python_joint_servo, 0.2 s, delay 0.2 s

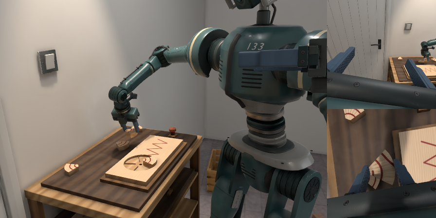R joints -7 84 -20 106 67 -91 -20, 258 -524 106, -34 -28 -90, -65 76 1, 52. L joints 30 35 38 119 -74 94 -30, 388 306 519, 55 -84 -7, -83 -52 -21, 110. Torso joints 484. Base. Camera 728 614 591, -47 -83 -31, -86 50 -3
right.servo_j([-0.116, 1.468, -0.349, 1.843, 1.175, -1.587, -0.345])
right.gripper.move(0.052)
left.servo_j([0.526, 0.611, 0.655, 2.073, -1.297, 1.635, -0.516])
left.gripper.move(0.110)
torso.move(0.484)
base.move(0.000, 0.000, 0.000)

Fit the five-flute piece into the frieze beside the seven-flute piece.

right.servo_j([-0.073, 1.398, -0.435, 2.135, 0.900, -1.635, -0.554])
right.gripper.move(0.037)
